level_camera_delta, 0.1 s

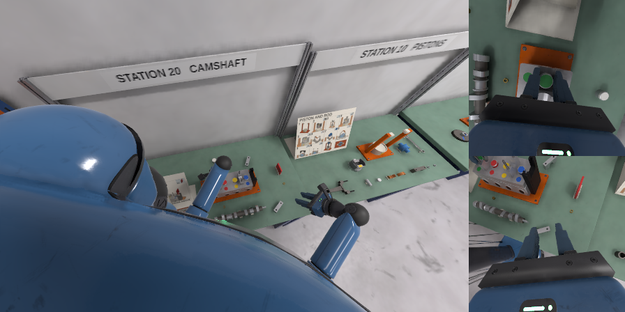R 313 729 213, -43 77 47, 73 0 68, 35. L -129 830 321, -36 93 -9, -24 0 97, 29. Base. Camera 936, 0 85 52, 100 0 0

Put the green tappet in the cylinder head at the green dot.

R500500500 L500499500500500500515 B500500500
